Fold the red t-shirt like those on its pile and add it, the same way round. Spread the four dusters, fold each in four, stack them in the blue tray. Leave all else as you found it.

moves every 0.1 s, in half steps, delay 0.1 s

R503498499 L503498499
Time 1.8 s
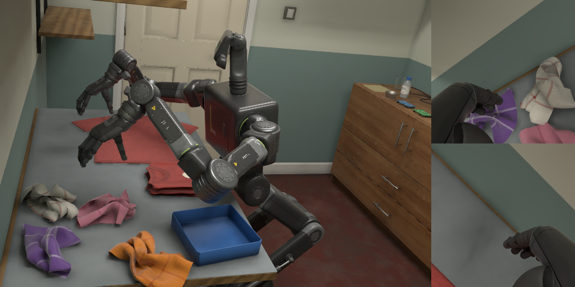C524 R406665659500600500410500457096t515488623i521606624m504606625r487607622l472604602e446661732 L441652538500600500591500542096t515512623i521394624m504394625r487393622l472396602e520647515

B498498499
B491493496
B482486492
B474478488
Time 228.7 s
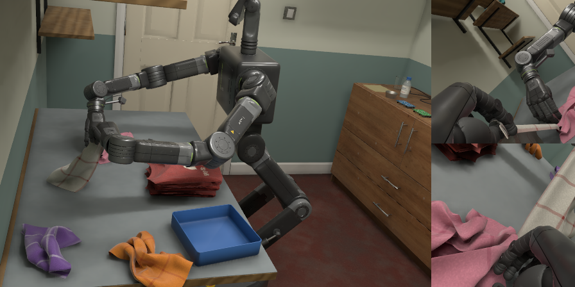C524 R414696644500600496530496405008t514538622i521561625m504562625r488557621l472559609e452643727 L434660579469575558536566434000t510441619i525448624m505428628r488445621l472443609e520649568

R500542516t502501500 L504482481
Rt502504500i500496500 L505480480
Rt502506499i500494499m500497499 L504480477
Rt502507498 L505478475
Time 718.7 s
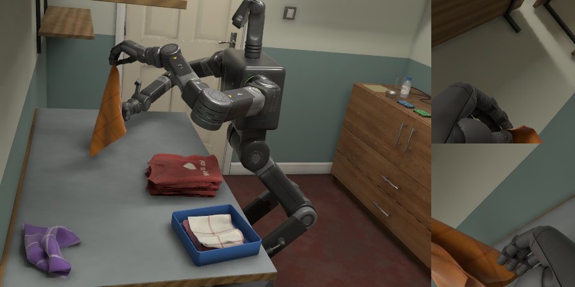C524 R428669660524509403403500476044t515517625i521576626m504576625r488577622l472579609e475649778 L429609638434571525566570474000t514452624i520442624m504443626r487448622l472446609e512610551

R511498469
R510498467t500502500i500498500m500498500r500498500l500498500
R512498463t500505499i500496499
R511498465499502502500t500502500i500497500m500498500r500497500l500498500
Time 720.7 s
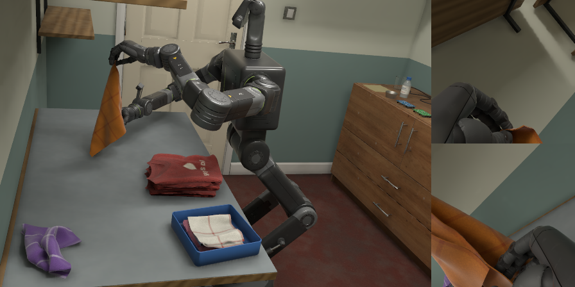C524 R431669647523509403403499477012t515533625i521559626m504562625r488559621l472563609e479666767 L429609638434571525566570474000t514452624i520442624m504443626r487448622l472446609e512610551

Rt500505500i500493500m500494500r500495500l501495500
Rt500505500i501493499m500494500r500494500l501495500
Rt500505500i501493499m500494500l500495500
Rt500507499i500494498m500494499r500495500l500495500
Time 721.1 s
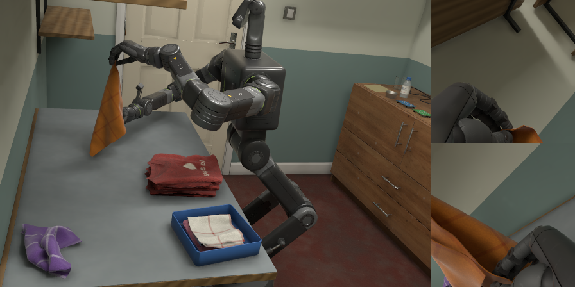C524 R431669647523509403403499477000t515538625i521552626m504554626r487551622l473556609e479666767 L429609638434571525566570474000t514452624i520442624m504443626r487448622l472446609e512610551

Rt500508499m500494499l500495500
Rt500507497i499495498m500499499l500495500
Rt501516495i499491497m500497499
Rt502524491i498487495m501495497
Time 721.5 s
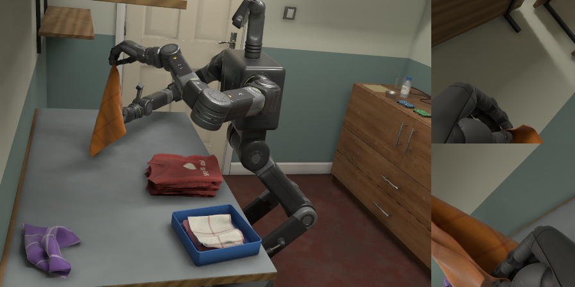C524 R431669647523509403403499477000t515538626i521549625m504550625r487547622l472550609e479666767 L429609638434571525566570474000t514452624i520442624m504443626r487448622l472446609e512610551

Rt503526490i498487494m501494497
hold
hold
hold
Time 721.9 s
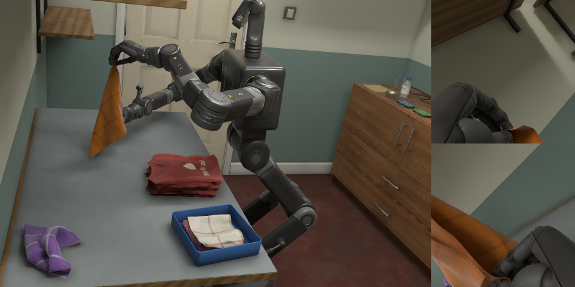C524 R431669647523509403403499477000t515540625i522550626m505550626r487547622l472549609e479666767 L429609638434571525566570474000t514452624i520442624m504443626r487448622l472446609e512610551

Ri497486494
hold
hold
hold
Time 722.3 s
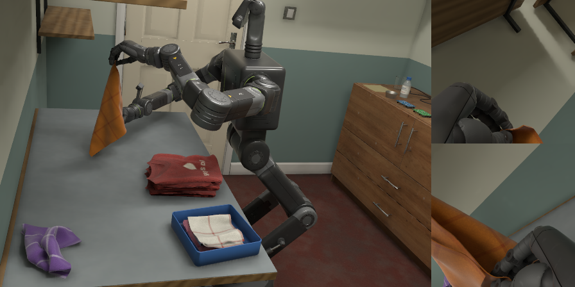C524 R431669647523509403403499477000t515540625i522550626m505550626r487547622l472549609e479666767 L429609638434571525566570474000t514452624i520442624m504443626r487448622l472446609e512610551

hold
hold
hold
hold
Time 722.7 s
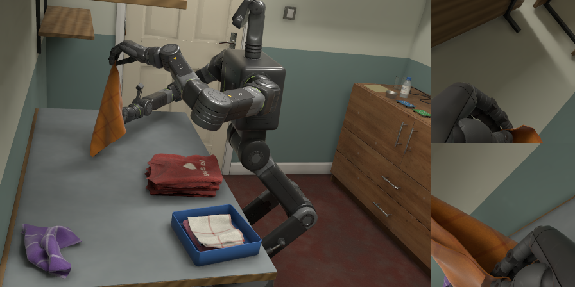C524 R431669647523509403403499477000t515540625i522550626m505550626r487547622l472549609e479666767 L429609638434571525566570474000t514452624i520442624m504443626r487448622l472446609e512610551

hold
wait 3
R496492511503500502500 L498498499
R489488519509502505500 L494496499499502497500
R485484526512502507500 L491498499498504496500
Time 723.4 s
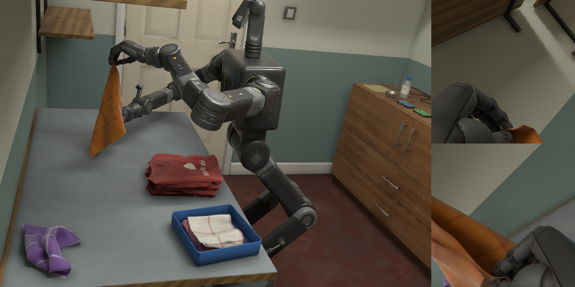C524 R430669648523511403403499477000t515540625i522550626m505550626r487547622l472549609e479665768 L428609638435571525566570474000t514452624i520442624m504443626r487448622l472446609e512610551

R484484528514502508500 L491496499498504496500
R481482528514502508500 L489498498498502496500
R481484528515502509500 L488498497498502496500e500486500
R480482530515502509500 L488500497498502496500
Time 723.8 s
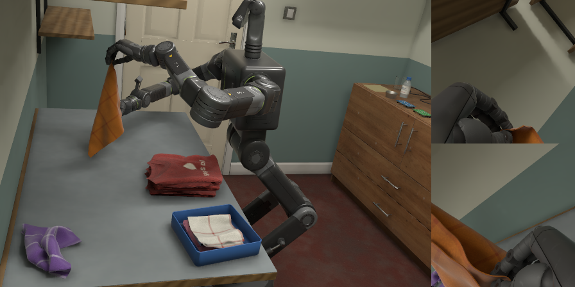C524 R425666654520523405402495478000t515540625i522550626m505550625r487547622l472549609e477658773 L425609638438574526568567471000t514452624i520442624m504443626r487448622l472446609e512607552

R479480532517502510500e486450524 L488498497498504496500
R479478532517502510500 L488500497498504496500
R477478531519502511500 L486500496498504496500
R477478531520502509500 L486502496499504495500
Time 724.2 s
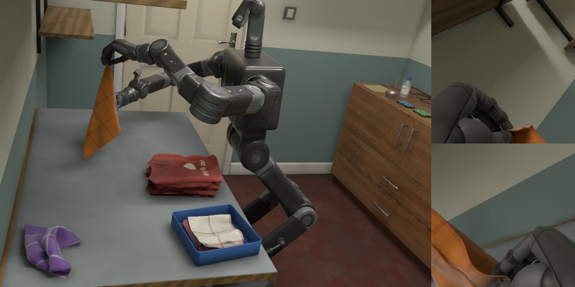C524 R420663661517535408403491479000t515540625i522550626m505550625r487547622l472549609e475649778 L422610637441576526569565468000t514452624i520442624m504443626r487448622l472446609e511605553

R476476532519502511500 L484502495499504495500
R474474531521502512500 L484504495496504495500
R475474530521502512500 L483504497496504495500
R475472530521504512500 L483504497497504494500
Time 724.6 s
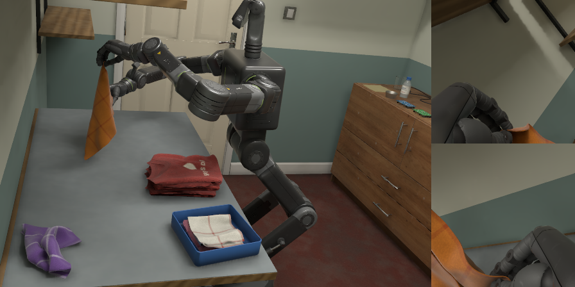C524 R415659667512549414403486479000t515540625i522550626m505550625r487547622l472549609e473640781 L418611636444579526571561465000t514452624i520442624m504443626r487448622l472446609e510604554

R475474530521504512500 L483506497497504494500
R474470529522502513500 L482506494496504495500
R472470528522502513500 L482506494498504496500
R474470524522502513500 L482508494499504495500
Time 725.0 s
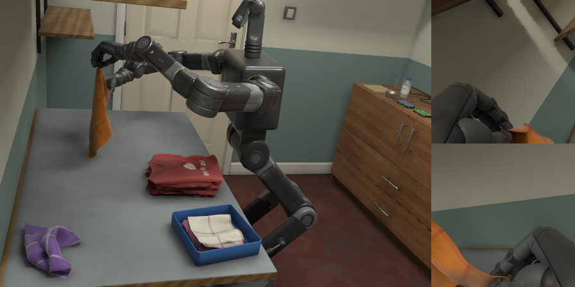C524 R410655673506561421404482479000t515541625i522550626m505550625r487547622l472549609e473635782 L415612636448582525572558462000t514452624i520442624m504443626r487448622l472446609e508602555

R475472522522504513500 L481508496497504494500
R475470522522504513500 L481508496496504495500
R475470522522504513500 L482508494496504495500
R476470521522502513500e493488496 L482510494497504494500e489492510
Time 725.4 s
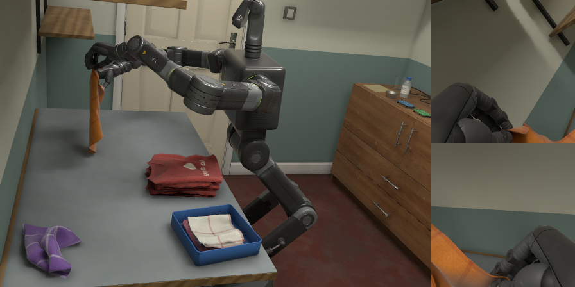C524 R403649679497574433405476478000t515541625i522550626m505550625r487547622l472549609e471629782 L410615635453585525573553458000t514452624i520442624m504443626r487448622l472446609e506601557

R475470518522502513500e490474494 L481510496499504495500e488492512
R476470516522504513500 L483512497498504496500
R477468515522504513500 L483514497496506495500
R478472513521502512500 L484514495497506494500
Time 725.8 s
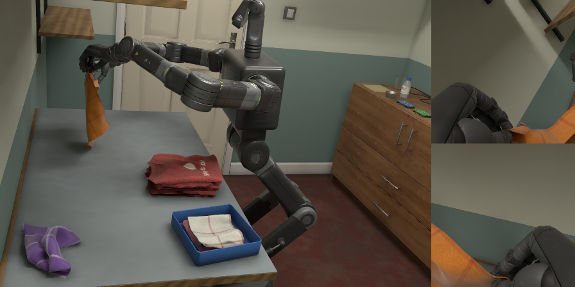C524 R398645683490582444407472476000t515541625i522550626m505550625r487547622l472549609e469625781 L407618634456586525574550455000t514452623i520442624m504443626r487448622l472446609e504600559

R479472511521502512500 L482512494497504494500
R481472509521504512500 L484514495498504496500
R480472507521504512500 L484514495498504496500
R480474507519502511500 L484516495498502496500
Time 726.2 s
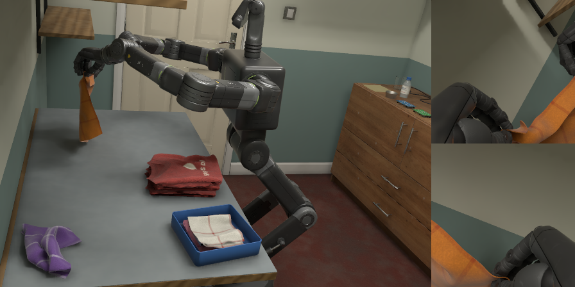C524 R392639686481589459409468473000t515541625i522550626m505550625r487547622l472549609e466621778 L402621633461589524574546451000t514452623i520442624m504443626r487448622l472446609e500602562

R483474506519502511500 L486514496497502494500
R483476506519504511500 L486514496496504495500
R484476504517502510500 L486512496498504496500
R486478501515502509500 L488514497498504496500
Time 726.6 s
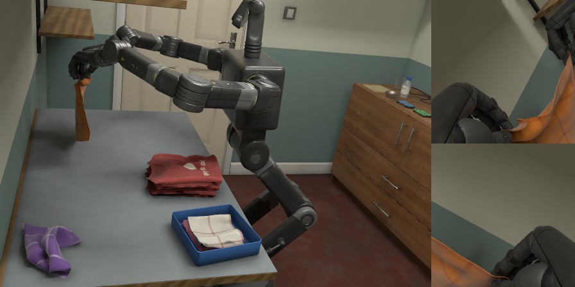C524 R388635688474592471411465470000t515541625i522550626m505550625r487547622l472549609e464617774 L399625633465591523575542448000t514452623i520442624m504443626r487448622l472446609e497604565

R487480502515502509500 L489512496498502496500
R488480500515502509500 L489512496498502496500
R488480500514502508500 L490512497499502497500
R488484500512502507500 L492512498499502497500
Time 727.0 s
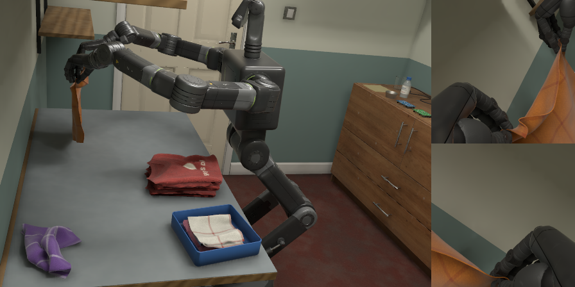C524 R384631689468593481413464467000t515541625i522550626m505550625r487547622l472549609e461615771 L396628632468592523575539446000t514452623i520442624m504443626r487448622l472446609e495606567

R490484501512502507500 L492508498499502497500
L497504498498502499500
hold
hold
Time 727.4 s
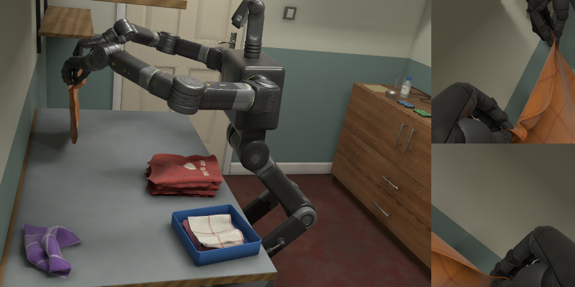C524 R383630689466593486414463466000t515541625i522550626m505550625r487547622l472549609e461614770 L395630632470593522575538445000t514452623i520442624m504443626r487448622l472446609e494607569

hold
hold
hold
hold
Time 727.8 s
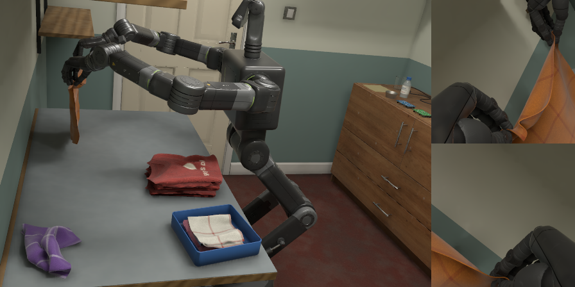C524 R383630689465593486414463466000t515541625i522550626m505550625r487547622l472549609e461614770 L395630632470593522575538445000t514452623i520442624m504443626r487448622l472446609e494607568

hold
hold
hold
hold
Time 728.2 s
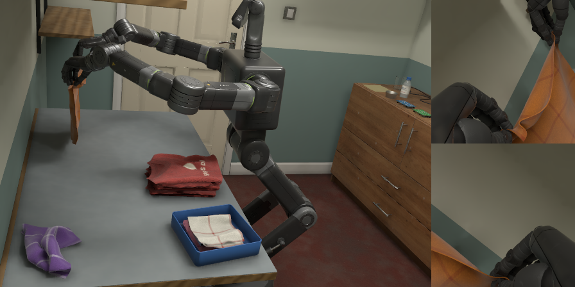C524 R383630689465593486414463466000t515541625i522550626m505550625r487547622l472549609e461614770 L395630632470593522575538445000t514452623i520442624m504443626r487448622l472446609e494607568

hold
hold
hold
hold
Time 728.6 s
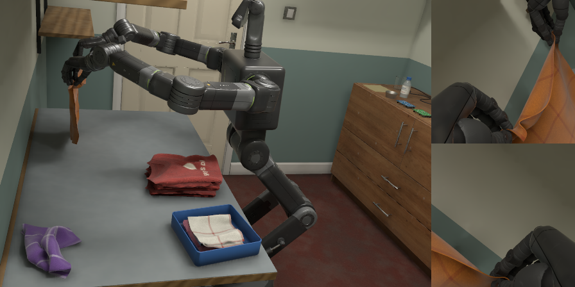C524 R383630689466593486414463466000t515541625i522550626m505550625r487547622l472549609e461614770 L395630632470593522575538445000t514452623i520442624m504443626r487448622l472446609e494607568

hold
hold
hold
hold
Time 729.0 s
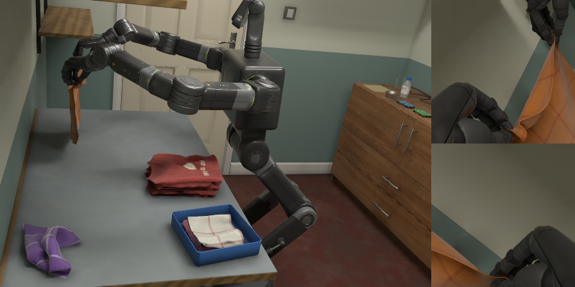C524 R383630689465593486414463466000t515541625i522550626m505550625r487547622l472549609e461614770 L395630632470593522575538445000t514452623i520442624m504443626r487448622l472446609e494607568

hold
hold
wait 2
R509506501 L509506501499500497500
R515516502 L515516502498502496500
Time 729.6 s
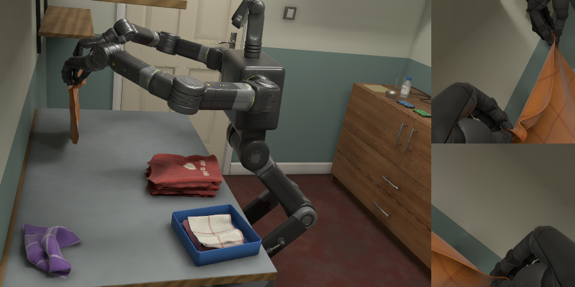C524 R383630689465593486414463466000t515541625i522550626m505550625r487547622l472549609e461614770 L395630632470593522575538445000t514452623i520442624m504443626r487448622l472446609e494607568

R521522503501502498500 L520522505498502496500e507502492
R524524503 L522524506498502496500e507500492
R526524504503502499500 L525524505498502496500
R527526505 L527524505498504496500
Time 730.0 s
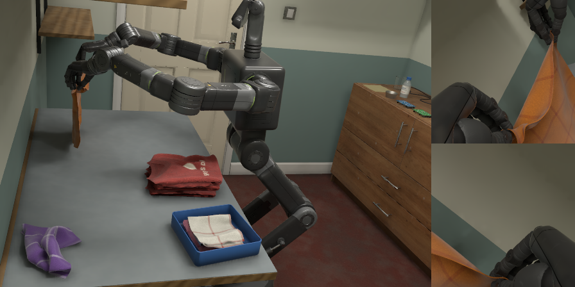C524 R386634690466593486413463467000t515541625i522550626m505550625r487547622l472549609e462616772 L398634633472594521575535444000t514452623i520442624m504443626r487448622l472446609e495607567

R531526507502500497500e510504515 L529526506498504496500
R533528508e511504516 L531528507498502496500
R533526508501500498500 L533528508498502496500
R535530507502502497500 L535528507498504496500
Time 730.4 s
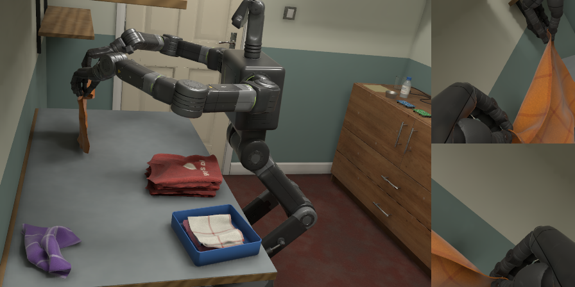C524 R392641691467594488412465467000t515541625i522550626m505550625r487547622l472549609e465617776 L404641634475595519575531441000t514452623i520442624m504443626r487448622l472446609e497609564

R537530508 L537530508498504496500
R537530508500502496500 L537530508498504496500
R539532509 L539532509496506495500
R541534510502500497500 L539532509496506495500
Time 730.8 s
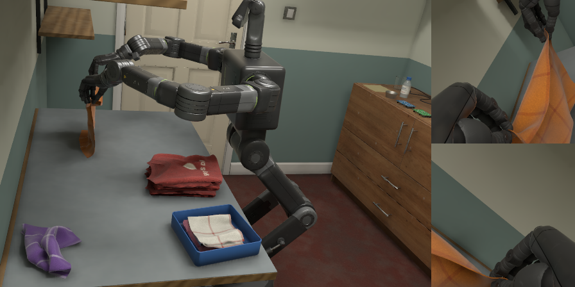C524 R400647693469594489411467468000t515541625i522550626m505550625r487547622l472549609e468620780 L412647636478596518574528439000t514452623i520442624m504443626r487448622l472446609e500611561

R541534510502500497500 L541534510498506496500
R541534510502502497500 L542534508498506496500e512502488
R542532508502502497500e512506514 L542534508496506495500
R542534508502502497500 L542532508
